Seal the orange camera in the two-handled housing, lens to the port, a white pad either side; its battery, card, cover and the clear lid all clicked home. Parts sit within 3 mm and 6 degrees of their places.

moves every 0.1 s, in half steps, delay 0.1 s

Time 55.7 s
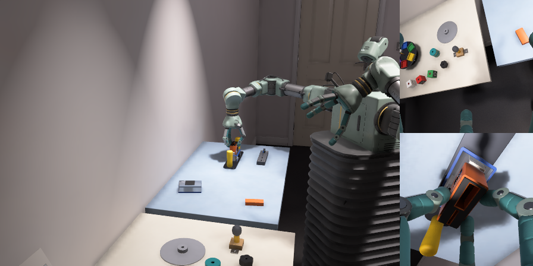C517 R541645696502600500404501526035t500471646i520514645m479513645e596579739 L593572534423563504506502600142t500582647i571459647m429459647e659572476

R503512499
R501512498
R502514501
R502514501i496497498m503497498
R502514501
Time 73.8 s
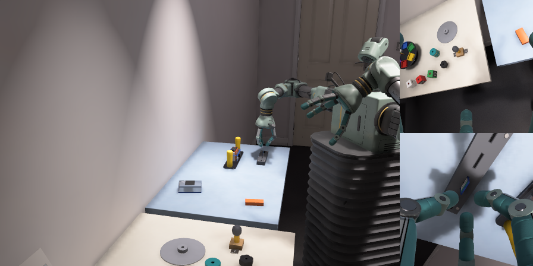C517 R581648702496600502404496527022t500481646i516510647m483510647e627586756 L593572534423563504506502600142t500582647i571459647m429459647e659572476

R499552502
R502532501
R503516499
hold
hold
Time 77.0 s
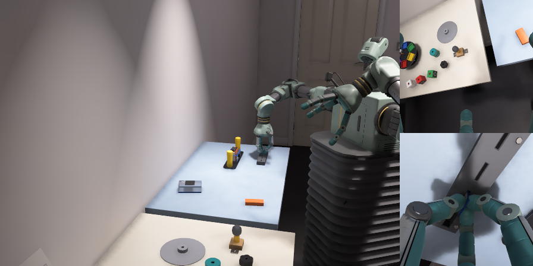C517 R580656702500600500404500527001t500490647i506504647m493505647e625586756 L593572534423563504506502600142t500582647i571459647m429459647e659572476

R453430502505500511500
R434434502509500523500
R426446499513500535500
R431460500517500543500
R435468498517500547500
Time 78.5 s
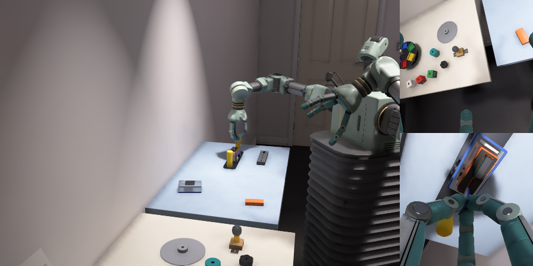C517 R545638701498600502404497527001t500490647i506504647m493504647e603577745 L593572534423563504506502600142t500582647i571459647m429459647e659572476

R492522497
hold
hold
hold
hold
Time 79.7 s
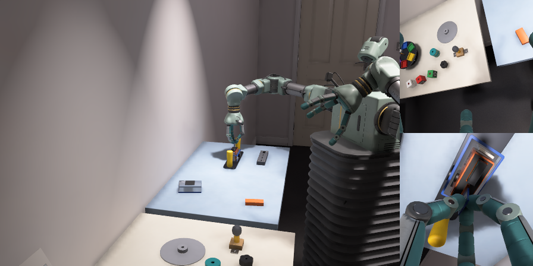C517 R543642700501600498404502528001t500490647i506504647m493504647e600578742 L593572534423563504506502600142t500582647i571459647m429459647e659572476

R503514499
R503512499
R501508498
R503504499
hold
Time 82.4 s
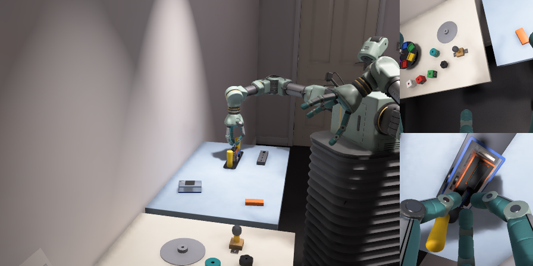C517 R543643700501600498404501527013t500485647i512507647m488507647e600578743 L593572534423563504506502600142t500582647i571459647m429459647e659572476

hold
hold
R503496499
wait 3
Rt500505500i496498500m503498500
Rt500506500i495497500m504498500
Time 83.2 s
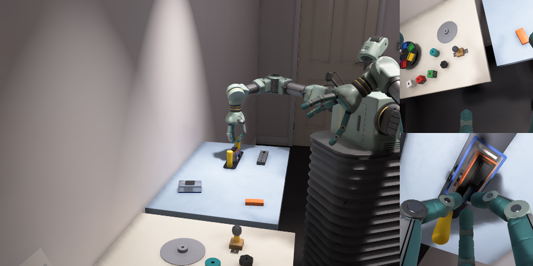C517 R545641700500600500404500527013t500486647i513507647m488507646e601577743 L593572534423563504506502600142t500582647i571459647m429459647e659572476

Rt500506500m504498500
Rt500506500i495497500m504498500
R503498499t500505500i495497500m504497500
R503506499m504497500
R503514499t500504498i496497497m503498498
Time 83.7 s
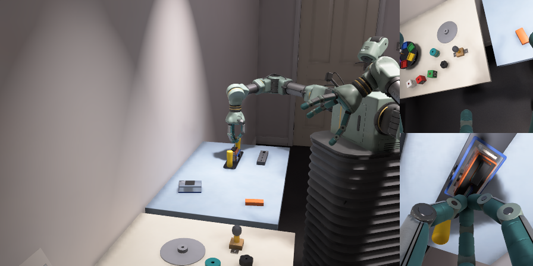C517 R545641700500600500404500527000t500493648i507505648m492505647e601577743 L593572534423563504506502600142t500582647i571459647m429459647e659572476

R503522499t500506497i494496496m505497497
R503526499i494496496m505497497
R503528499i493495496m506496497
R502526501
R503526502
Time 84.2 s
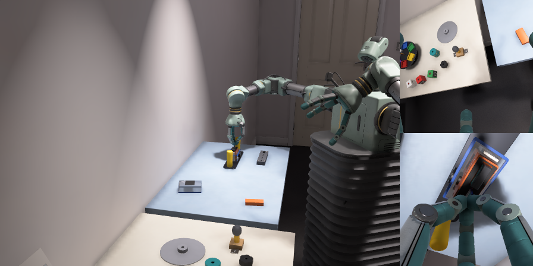C517 R545644700500600500404500527000t500494648i506504647m493504647e600578743 L593572534423563504506502600142t500582647i571459647m429459647e659572476

hold
Rt500505497i494496497
Ri494497497
hold
Rt500505497i495498497m505498497
R504508501i495498498m505498498
R504492498500502500500t500496499i503503500m498502500
R505476489502504501500t500480500i517511501m485510501
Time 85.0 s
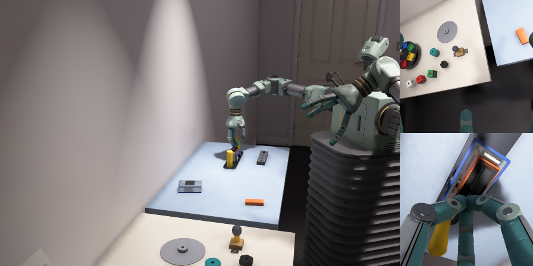C517 R545646700500600500404500527000t500493647i506504646m493504646e600579743 L593572534423563504506502600142t500582647i571459647m429459647e659572476

R508470467502512511500t500476499i526515500m476514500
R510470442503520521500t500475499i523513500m478513500
R515478426503526531500t500486500
R517488420502526540500i505503500m494503500
R515492419499526545500
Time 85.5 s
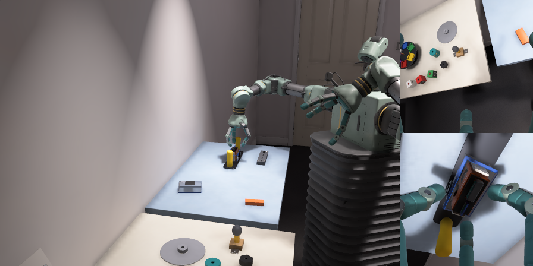C517 R546642692490599503407490536057t500463647i531519647m469518647e600578742 L593572534423563504506502600142t500582647i571459647m429459647e659572476

R514496421496526546500
R515496412489528543500t500501500i500499500
R517498401483530537500
R519500383475536527500
R519500369470538513500e428506431
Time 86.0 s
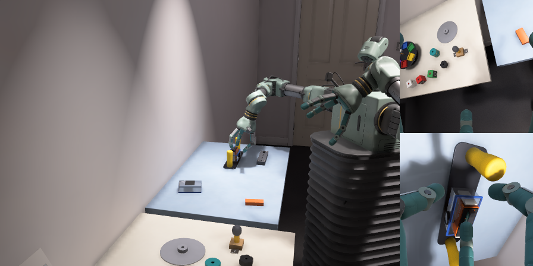C517 R547642676465593503421468552057t500463647i532518647m468518647e596580740 L593572534423563504506502600142t500582647i571459647m429459647e659572476

R518502361466542504500
R518502356465542499500
R518504356464544496500
R521506356463544495500
R519506355464544493500
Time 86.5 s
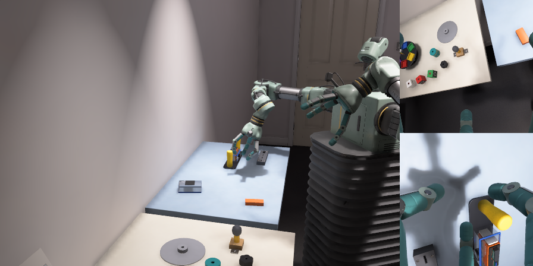C517 R550642650461592494439479576057t500463647i532518647m468518647e582582725 L593572534423563504506502600142t500582647i571459647m429459647e659572476

R519506355464544493500
R519508355465544491500
R518508356466544490500
R518510356466542487500
R518510356466542487500
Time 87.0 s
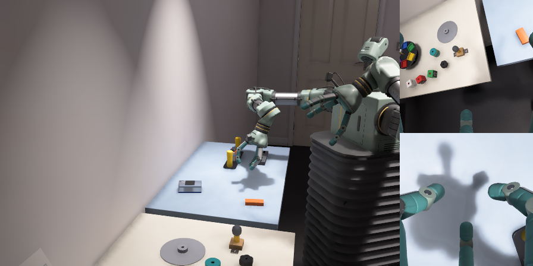C517 R552644623463592485463501593057t500463647i532518647m468518647e570588704 L593572534423563504506502600142t500582647i571459647m429459647e659572476

R520512357466542487500
R519512359465542484500
R518514363467540485500e488544387
R518516368469540485500e492528389
R516520388476534489500e494510403
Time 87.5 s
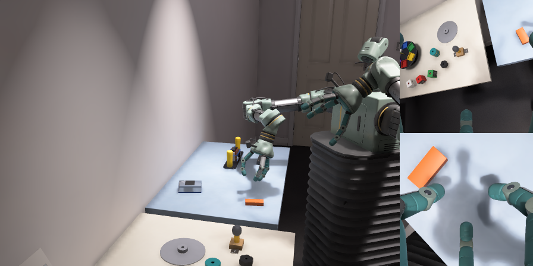C517 R555647596466591475489523597057t500463647i532518647m468518647e565597683 L593572534423563504506502600142t500582647i571459647m429459647e659572476

R511518414482528491500e497500421
R508514448e499498451
R505506474
hold
hold
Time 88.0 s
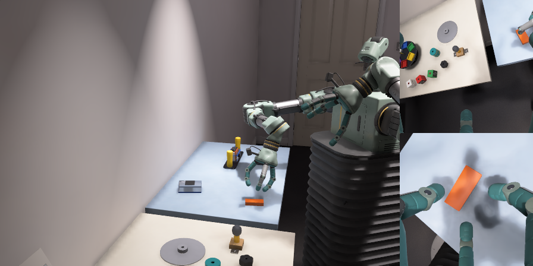C517 R557650582467590471505532595057t500463647i532518647m468518647e564598669 L593572534423563504506502600142t500582647i571459647m429459647e659572476

hold
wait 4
R501498506
hold
hold
hold
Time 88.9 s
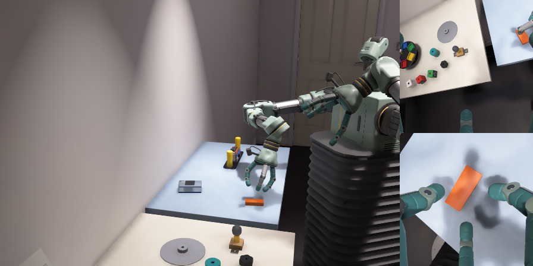C517 R557650582467590471505532594057t500463647i532518647m468518647e564598669 L593572534423563504506502600142t500582647i571459647m429459647e659572476

hold
R500502500504500493500
R495510497512500486500
R491518492521500475500
R488526490528502468500
R487530487534500463500
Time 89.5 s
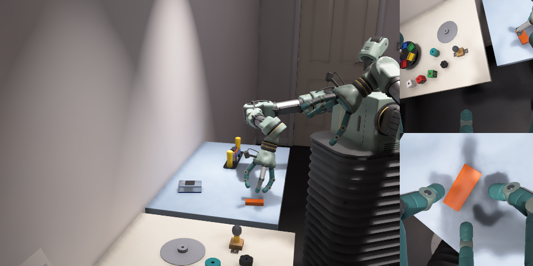C517 R556652582473593477507526596057t500463647i532518647m468518647e564597667 L593572534423563504506502600142t500582647i571459647m429459647e659572476

R486532488535500461500
R486530488534500463500
R489528491528500468500
R493530493520500477500
R497534498
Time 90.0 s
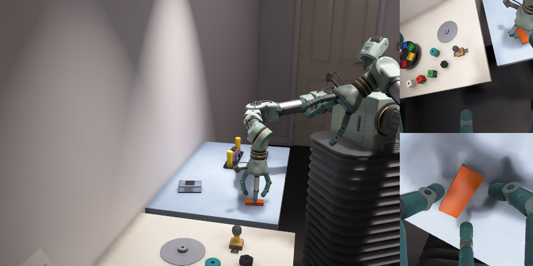C517 R554659580496600497511503599057t500463647i532518647m468518647e565595653 L593572533423563504506502600142t500582647i571459647m429459647e659571476

R500526500
hold
hold
hold
hold
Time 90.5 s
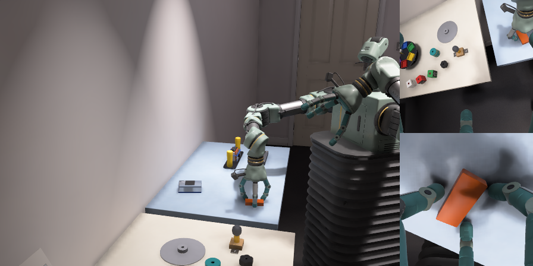C517 R554663580500600501511499599057t500463647i532518647m468518647e566597649 L593572534423563504506502600142t500582647i571459647m429459647e659571476

R502498501499502502500t500505500i496498500m504498500
R502496501t500511500i490494500m510494500
Rt500504499i495497499m505497499
Rt500503500i498499500m502499500
Rt500502500i499499500m501499500
Rt500506499i494497499m506497499
Rt500506498i493496498m506496498
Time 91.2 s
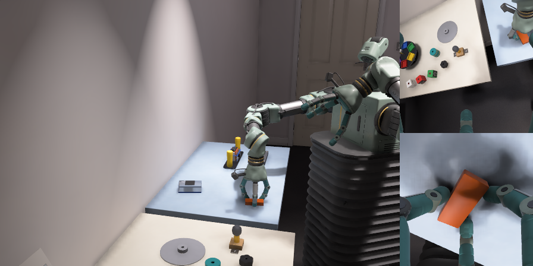C517 R554663580500600500512500599043t500471647i526515647m474515647e566597649 L593572534423563504506502600142t500582647i571459647m429459647e659571476

Rt500506498m506496498
Rt500506498i496496498m503497499
Ri497496499
Rm502496499
hold
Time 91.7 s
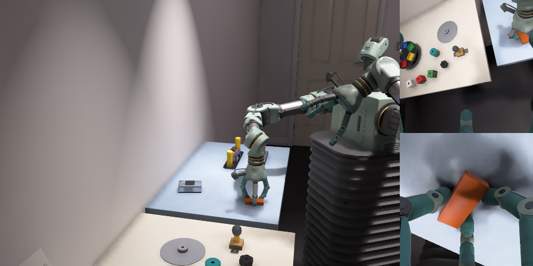C517 R554663580500600500512500599038t500472647i522514646m477514646e566597649 L593572534423563504506502600142t500582647i571459647m429459647e659571476

Ri498495499
hold
R502496501
R501492503
R500478512497496501500
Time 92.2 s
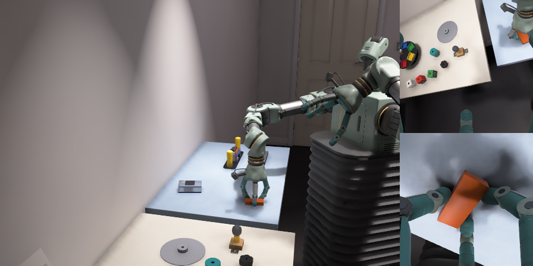C517 R554663580500600500512500599038t500472647i523514646m477514646e566597649 L593572534423563504506502600142t500582647i571459647m429459647e659571476

R499464523495492504500
R499458545490484512500
R497460563486478522500
R497466574480476530500
R495472576479474536500
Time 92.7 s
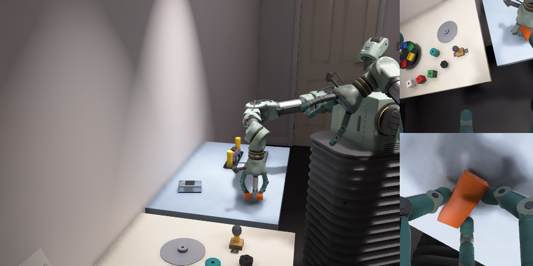C517 R553658584495600496506504600038t500472647i523514646m477514646e564594656 L593572533423563504506502600142t500582647i571459647m429459647e659571476

R497476577478476541500e498506619
R499478578481474543500
R498476590490472541500
R494472604497468537500m501496499
R490468620510462528500
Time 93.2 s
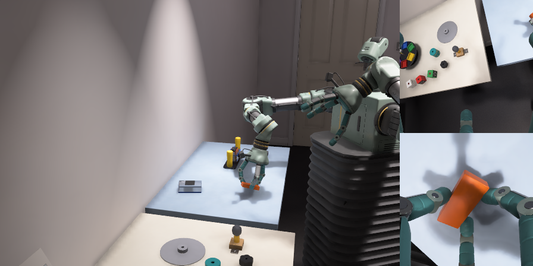C517 R551653598472594482487515598038t500472647i523514646m477514646e564593679 L593572534423563504506502600142t500582647i571459647m429459647e659572476

R489466634520460520500
R487464643528458516500
R487464647532456514500
R486466649533456512500
R486468649535456509500
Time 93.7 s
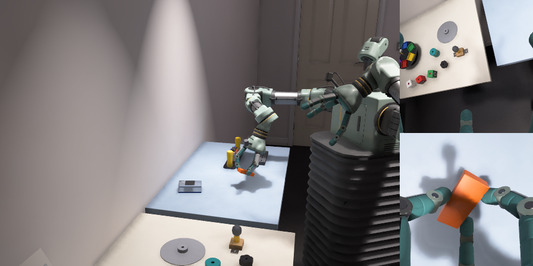C517 R549647621463591483461501592038t500472647i523514646m477514646e568584701 L593572534423563504506502600142t500582647i571459647m429459647e659572476

R486470649535458509500
R486470649536458507500
R486472649536458507500
R485472646536456504500
R485474646535456501500
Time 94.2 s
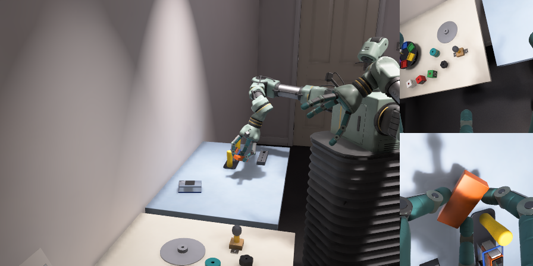C517 R546642649461592493438479576038t500472647i523514646m477514646e580576722 L593572534423563504506502600142t500582647i571459647m429459647e659572476

R485476643534458496500
R486480630529460485500
R487484614525464473500
R488488595517470463500
R488490583511474457500
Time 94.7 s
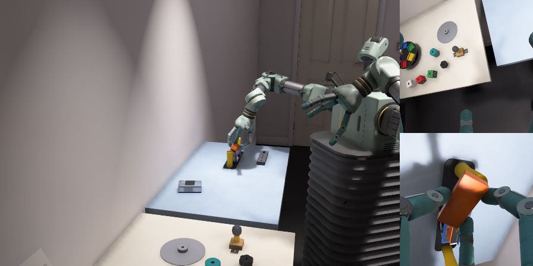C517 R543638675465594501420470551038t500472647i523514646m477514646e594573737 L593572534423563504506502600142t500582647i571459647m429459647e659572476

R489492579506474454500
R488494576501474455500
R490502577498472460500
R492512571497474469500
R495524554497480479500
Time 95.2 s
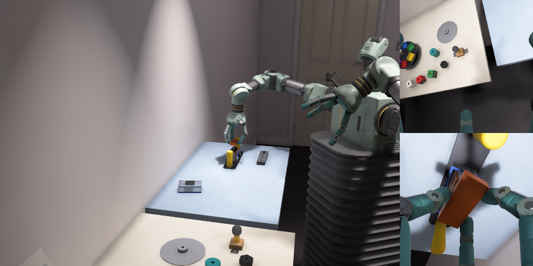C517 R542638690492600502407492536038t500472647i523514646m477514646e596571738 L593572534423563504506502600142t500582647i571459647m429459647e659572476

R498530532
R500524514
hold
R502504501
hold
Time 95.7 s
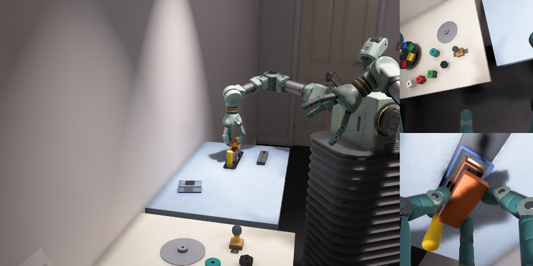C517 R541642697501600500404501528038t500472647i523514646m477514646e596573739 L593572534423563504506502600142t500582647i571459647m429459647e659572476

hold
hold
R503498499500498500500
hold
R503500499
R502504497499496502500
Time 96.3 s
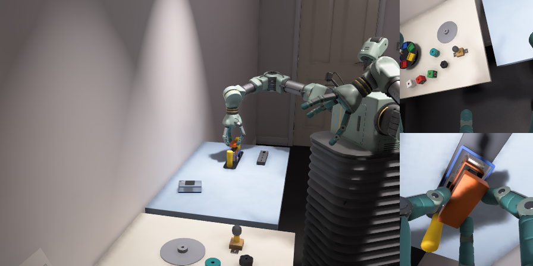C517 R541643697501600500404501527038t500472647i523514646m477514646e596573739 L593572534423563504506502600142t500582647i571459647m429459647e659572476

R503508495
R503510495
R504510498
R503512499
R502512501
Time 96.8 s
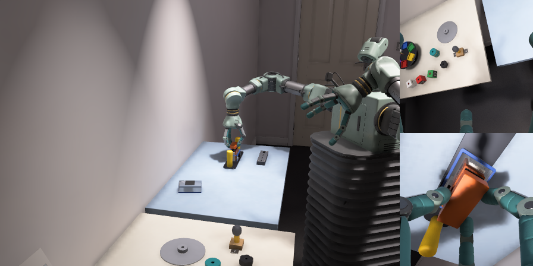C517 R541645696501600500403501525038t500472647i523514646m477514646e596574739 L593572534423563504506502600142t500582647i571459647m429459647e659572476

R502512501
R503512499
R503512499
R503510499
hold
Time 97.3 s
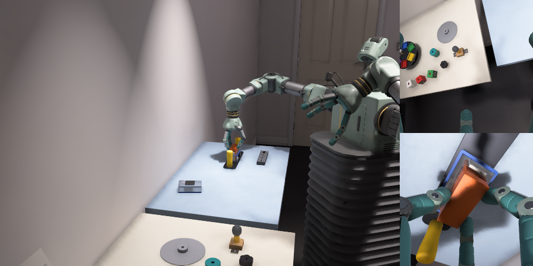C517 R541648696501600500403501525038t500472647i523514646m477514646e596575739 L593572534423563504506502600142t500582647i571459647m429459647e659572476

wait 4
R503500499
hold
R502500497
hold
hold
hold
Rt500509497i497494498m504495498
Rt500513495i491489495m510490495
R503500499t500517493i486486492m515487492
R503504499t500517493i486486492
R503510499m513488493
R503514499i488486493
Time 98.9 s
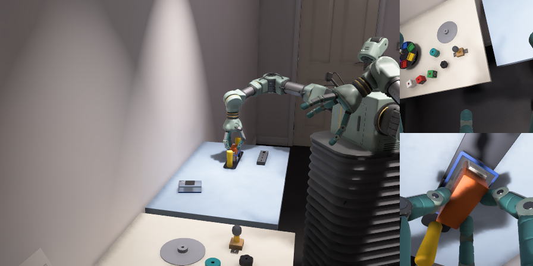C517 R541648696501600500403501525034t500472646i520513645m479512645e596575739 L593572534423563504506502600142t500582647i571459647m429459647e659572476

R503518499
R503518499
Ri490486494m510488495
R502516501500500500500t500516494i486490493m514490493
hold
